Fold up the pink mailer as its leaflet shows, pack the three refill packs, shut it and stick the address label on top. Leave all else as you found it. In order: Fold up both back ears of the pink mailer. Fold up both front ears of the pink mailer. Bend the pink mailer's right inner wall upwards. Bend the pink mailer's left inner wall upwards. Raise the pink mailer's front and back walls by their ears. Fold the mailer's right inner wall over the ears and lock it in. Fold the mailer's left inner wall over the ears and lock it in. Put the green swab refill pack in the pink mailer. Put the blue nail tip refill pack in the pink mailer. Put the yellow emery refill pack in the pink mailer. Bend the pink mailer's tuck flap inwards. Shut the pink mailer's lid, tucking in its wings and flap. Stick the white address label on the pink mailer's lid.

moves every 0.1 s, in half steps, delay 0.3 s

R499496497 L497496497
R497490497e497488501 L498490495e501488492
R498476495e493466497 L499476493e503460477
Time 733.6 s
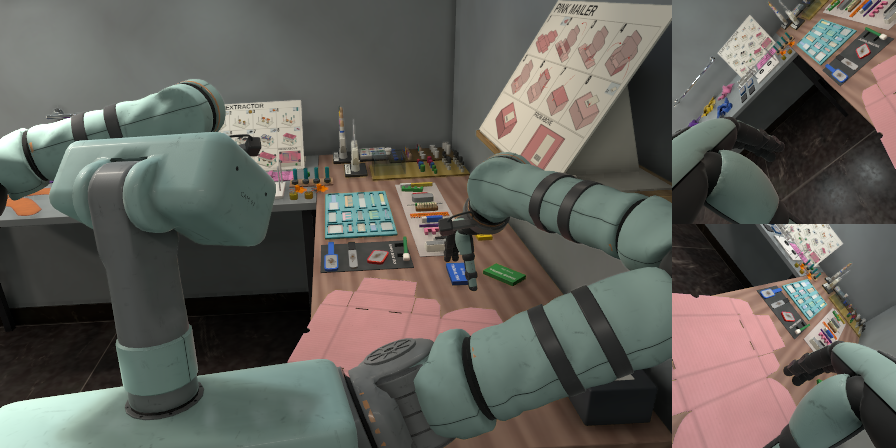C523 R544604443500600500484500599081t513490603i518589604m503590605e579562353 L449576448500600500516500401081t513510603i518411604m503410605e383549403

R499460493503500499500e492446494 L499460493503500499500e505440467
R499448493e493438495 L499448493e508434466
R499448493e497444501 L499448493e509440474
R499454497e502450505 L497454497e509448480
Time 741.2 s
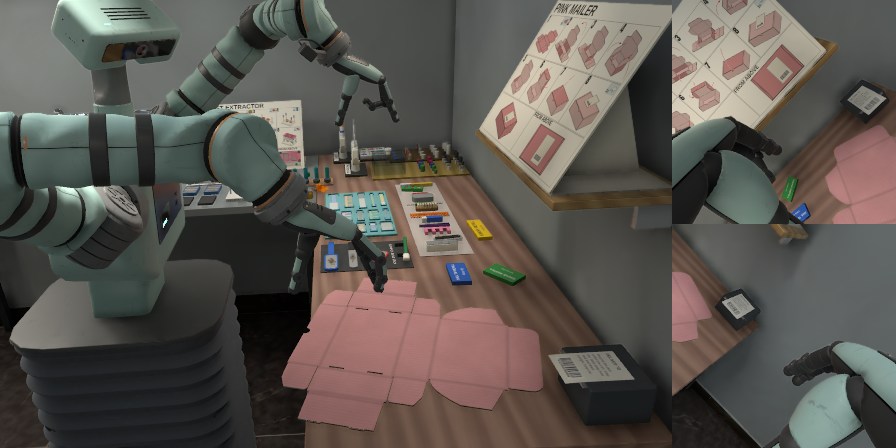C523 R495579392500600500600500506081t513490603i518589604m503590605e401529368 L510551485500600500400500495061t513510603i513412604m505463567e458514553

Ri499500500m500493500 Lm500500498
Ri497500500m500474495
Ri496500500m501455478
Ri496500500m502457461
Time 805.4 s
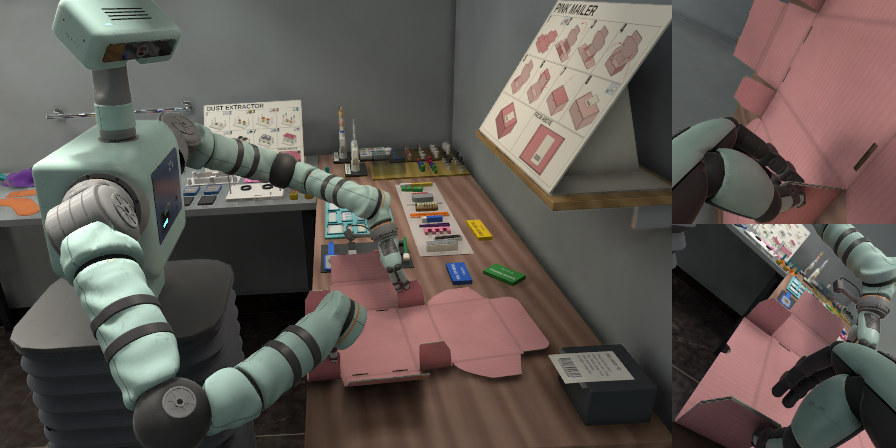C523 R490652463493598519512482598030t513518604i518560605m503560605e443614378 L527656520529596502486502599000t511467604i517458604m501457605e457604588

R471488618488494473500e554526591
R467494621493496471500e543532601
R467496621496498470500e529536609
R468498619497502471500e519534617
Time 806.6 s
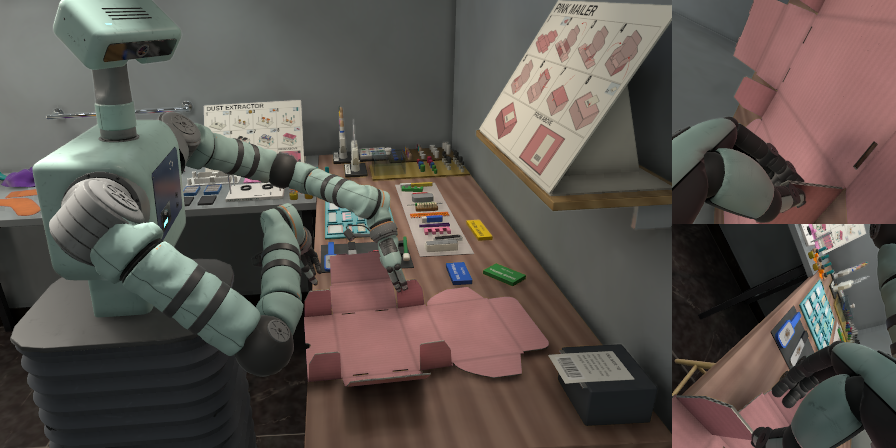C523 R479644516534594502499498600030t513518604i518560605m503560605e464622422 L527656520529596502486502599000t512467604i517458604m504457605e457604588

R500500500 Lm498509495
hold
R499498497
hold
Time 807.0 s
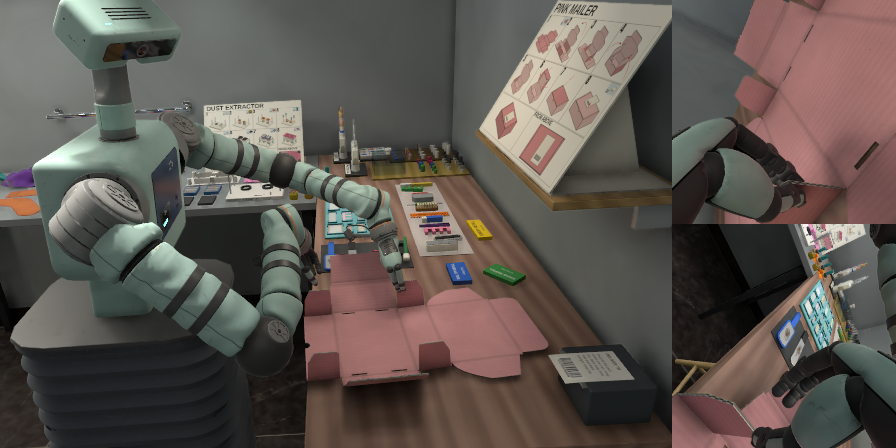C523 R479644516534594503499497600030t513518604i518560605m503560605e464622421 L527656520529596502486502599000t512467604i517458604m507457604e457604588

hold
R504524500
R512550503500498500500
R514552502
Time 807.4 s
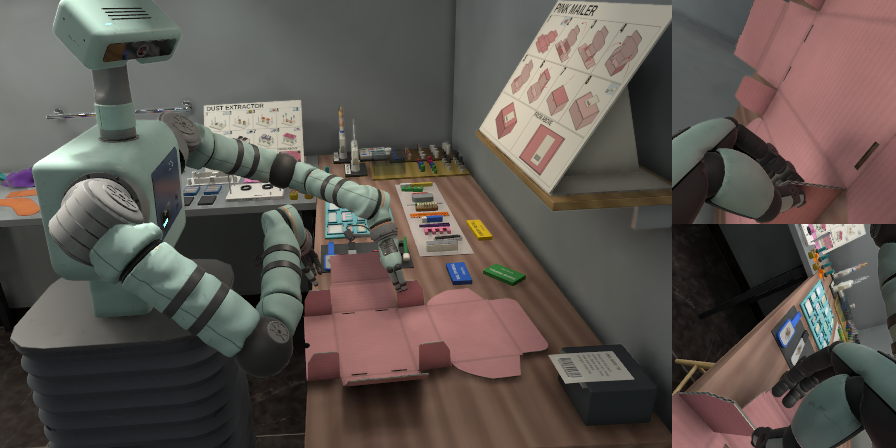C523 R479645516534594503499497600030t513518604i518560605m503560605e464622421 L527656520529596502486502599000t512467604i517458604m505457605e457604588

R513542499
R507522499
hold
hold
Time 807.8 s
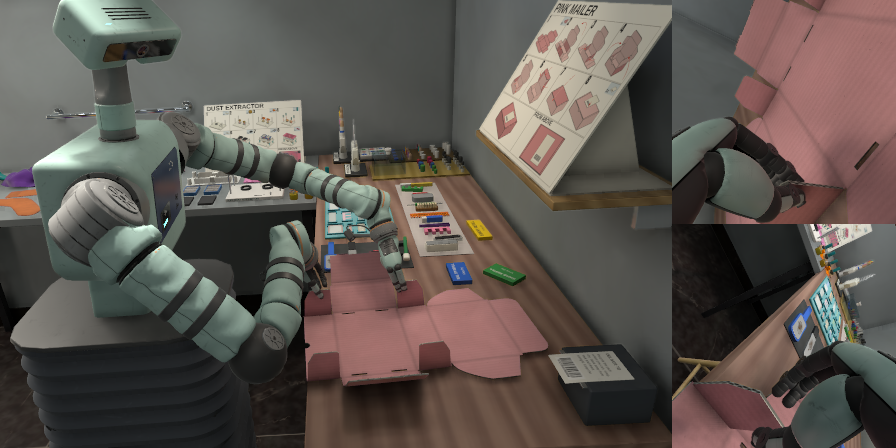C523 R482654516534594503499498600030t513518604i518560605m503560605e462624421 L527657520529596502486502599000t512467604i517458604m505457605e457604588

Rt500502500i500497500m500498500
Rt500504500i500495500m500496500
Rt500504500i500495500 Lm499510494
Rt500504500i500495500m500496500
R498498499t500503500i500495500m500496500
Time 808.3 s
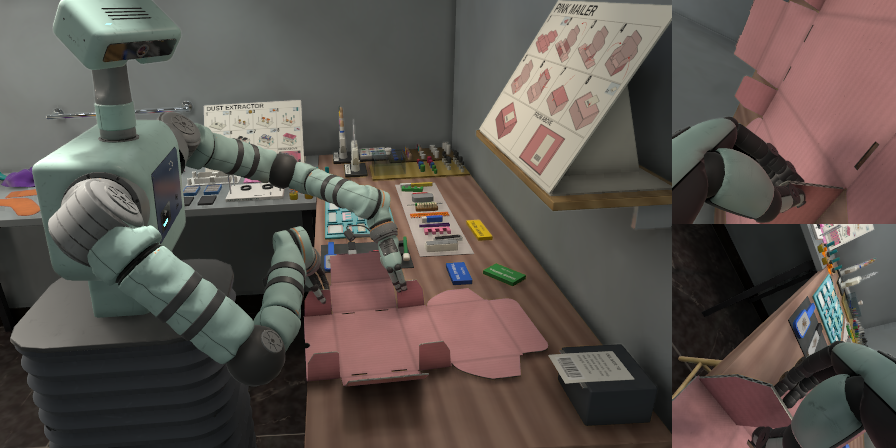C523 R483656516534594503499498600027t513519604i518559605m503559605e461625421 L527657520529596502486502599000t512467604i517458604m505457605e457604588

Rt500503500i500495500m500496500
Rt500503500i500495500m500496500
Rt500503500i500495500m500496500
Rt500504500i500495500m500496500
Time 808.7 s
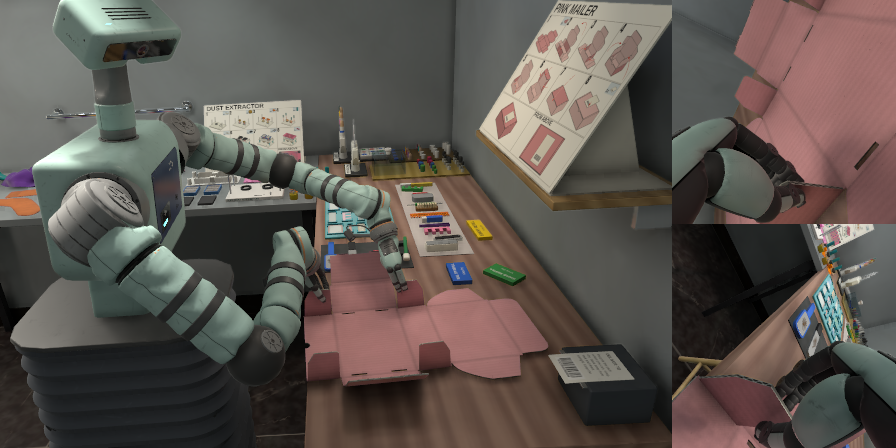C523 R483656516534594503499498600017t513524604i518553605m503554605e461625421 L527657520529596502486502599000t511467604i517458604m504457605e457604588

Ri500494500m500496500
Rt499504500i500494500m500496500
Rt499504500m500496500
Rt500504500m500496500
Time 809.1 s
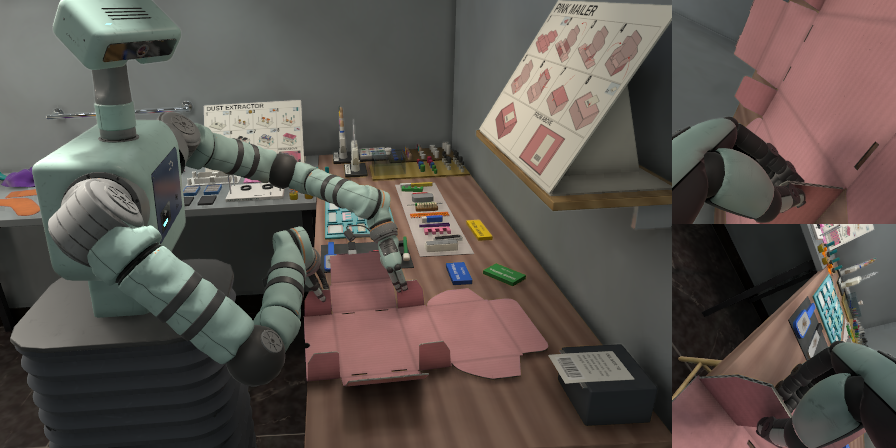C523 R483656516534594503499498600008t513527604i518547606m503549605e461625421 L527657520529596502486502599000t511467604i517458604m504457605e457604588

Rt500499500m500496500
Rt501506498i499493497m500499499
Rt502519492i498485493m500496497
Rt504531484i498479489m501492495
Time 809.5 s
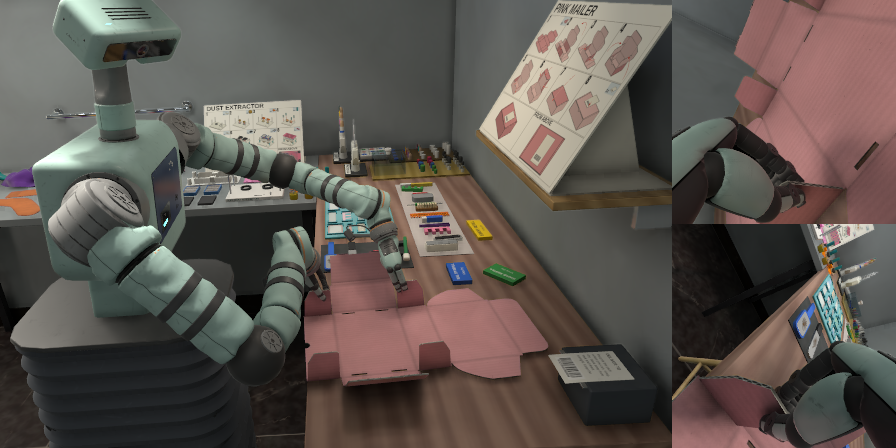C523 R483656517534594503499497600001t513530605i518543606m503545605e461625421 L527657520529596502486502599000t511467604i517458604m504457605e457604588

Rt504532482i497478488m501492495
Rt504531483
R502496501i497477487m499491495 L494498498
R508494501501500498500 L488498497501498498500
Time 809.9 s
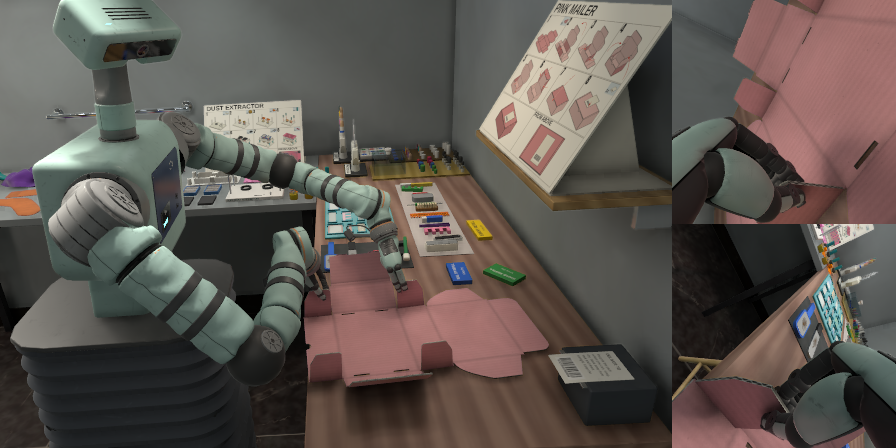C523 R483656517534594503499497600000t513532604i518541605m504543604e461625421 L527657520529596502486502599000t511467604i517458604m504457605e457604588

R515494500t505530483 L484498497i499521488m500511493
R523494501499500497500 L477500497500500496500
R532496501500500496500 L471504496501500494500
R540502502501500494500 L467506496501500494500
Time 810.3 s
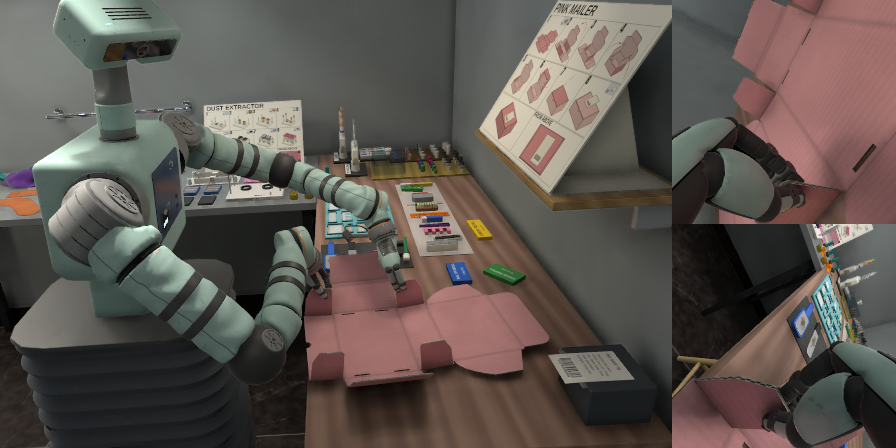C523 R484656517534594503498497600000t512532604i518541605m501543604e461625421 L526656520530595503485502599000t511467604i517458605m504457604e457604589

R543510501 L464512498500500496500
R543516501500500496500 L464516498500500496500
R539522500500500496500 L468520497502500496500
R530524500500500496500t503523489i498483491m503492495 L474522500502500496500
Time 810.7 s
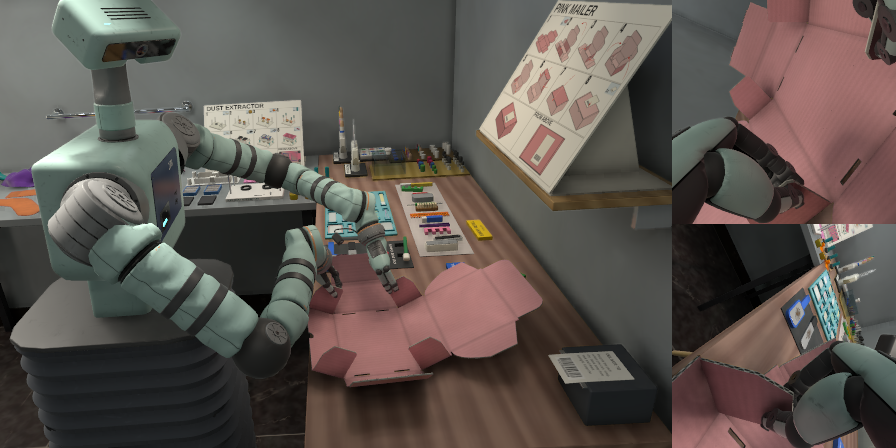C523 R490656518536593503498497600000t513532604i518541605m501544604e463623422 L520657520534594503485503599000t510467604i517458605m503457604e453606592

R518518499500502496500t501508497i499494498m501498499 L483516499
R510510498t500499500i500501500m499500500
Ri500501500m498501500 Lt509469483m501512494
Rt501499500i500502500m499502500
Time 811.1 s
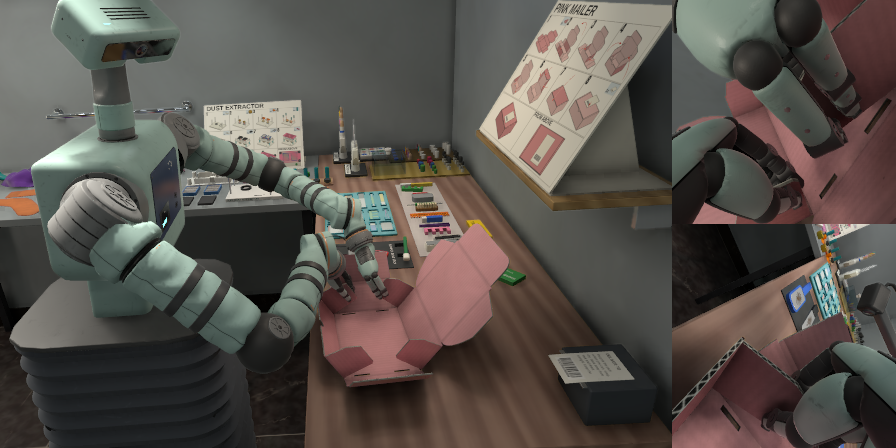C523 R497660518538592503498497600000t513532604i518541605m502544604e464621423 L515660519538592503485503599000t508466604i517458605m503456604e449609594

Rt501499500i500506502m499503500
Rt500494500i500513500m500508500 Lt509469483m500511495
Rt500489500i500516501m501512500
Rt500489500i500515499m501513501
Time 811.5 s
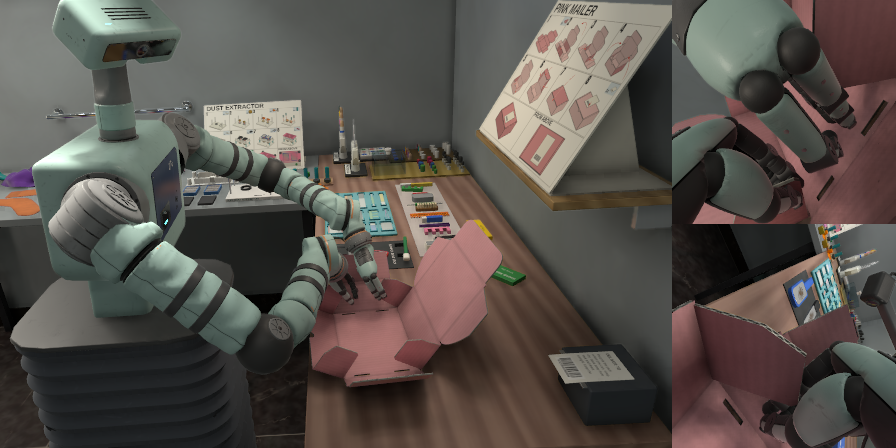C523 R498661518539592503498497600000t513530604i517540605m501545604e464622423 L515660519538592503485503599000t509467604i517458605m504457604e449609595

Rt500493501m501509501 Li499521487m498509495
Rm502504501
Rt500499500
Lt510469482m500511494
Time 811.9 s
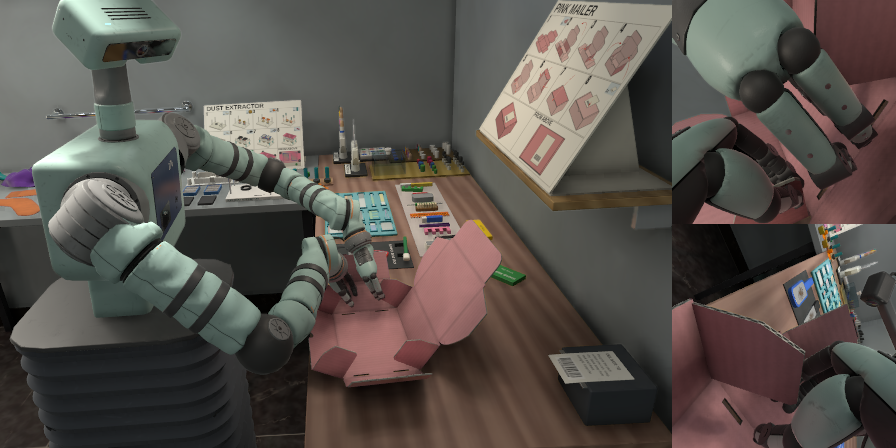C523 R498661518539592503498497600025t513520604i517557606m501558605e464622423 L515660519538592503485503599000t510467604i517458605m506457604e449609595

hold
R496490498
R482456492501500503500
R470422483500500504500 Li499522487m499510495
